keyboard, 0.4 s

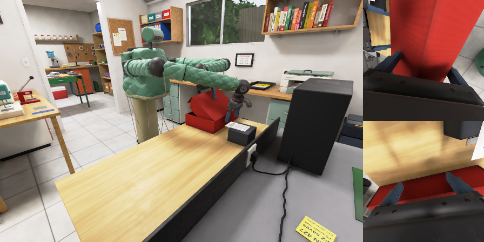R 313 406 989, -15 98 14, -68 0 -73, 110. L 180 321 1135, 27 93 -25, -69 37 63, 110. Base. Camera 468, -1 39 92, 100 2 0

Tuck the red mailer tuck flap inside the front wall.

L> d8 s8
